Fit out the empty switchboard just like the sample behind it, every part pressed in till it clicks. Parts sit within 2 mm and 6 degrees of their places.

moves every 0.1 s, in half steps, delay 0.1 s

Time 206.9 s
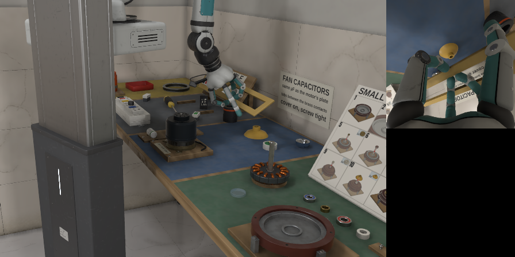C519 R533601626548584526576446535019t500482632i592470643m510515632r490515633l402468641e500447608

R465500612520496508500
R451500607517496513500
R442500600515496513500
R433500596515496513500
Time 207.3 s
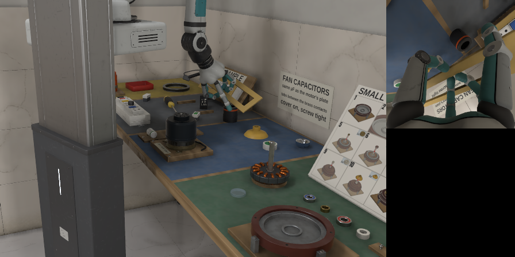C519 R525601651544581539578444529019t500482632i589471645m510515632r490515633l403468642e492449621

R423500590514494515500
R413500580514494515500
R405498572512496516500
R395498564510494518500
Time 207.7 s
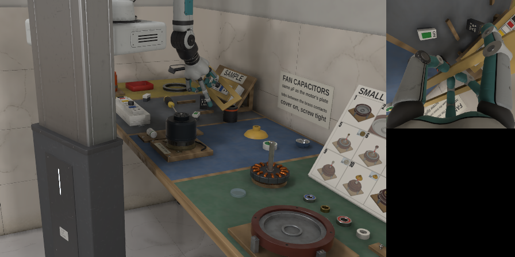C519 R508601672534580548582450526019t500482632i589471645m510515632r490515633l403468642e481449632

R387498557508494519500
R381498546500494520500t500505497m498494496r502493495
R373498536492492522500
R367498527481492525500
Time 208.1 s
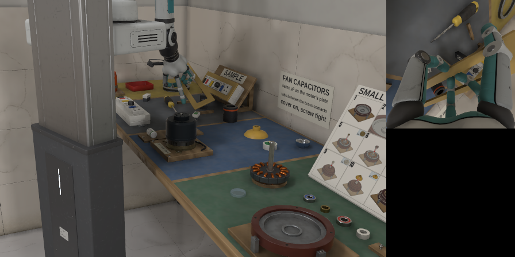C519 R483601685521582553588461527019t500482632i589471645m510515632r490515633l403468642e465449640

R371496518471494525500
R403496507473496516500
R440496499479496509500
R456498495483498506500
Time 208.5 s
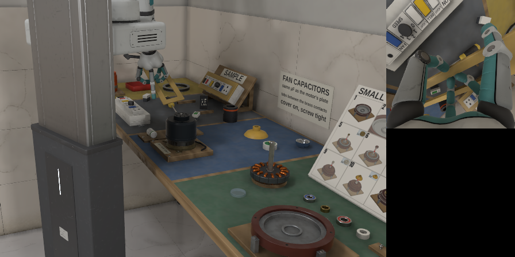C519 R456601689506592538591479535019t500482632i589471645m510515632r490514632l403468642e449445640

R460498496485498505500
R456498497485496505500
R456498497483498506500
R447504493480498504500
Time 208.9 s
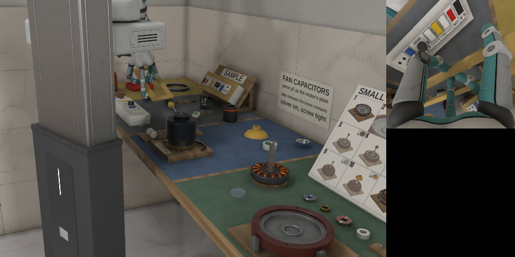C519 R446602689502596526591488539019t500482632i589471645m510515632r490514632l403468642e444444640

R422520488472496502500
R408538483466494505500
R427550485473496510500
R459552488481498516500
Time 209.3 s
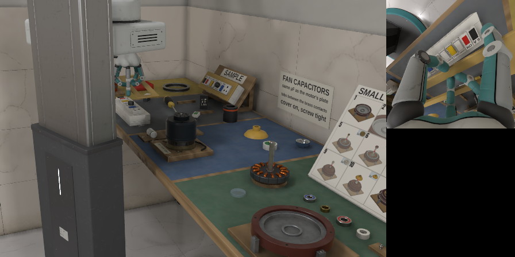C519 R430607686499600506590499543019t500482632i589471645m510515632r490514632l403468642e435449644

R486538493477500527500
R500520498476500530500
R502506502486500519500
hold
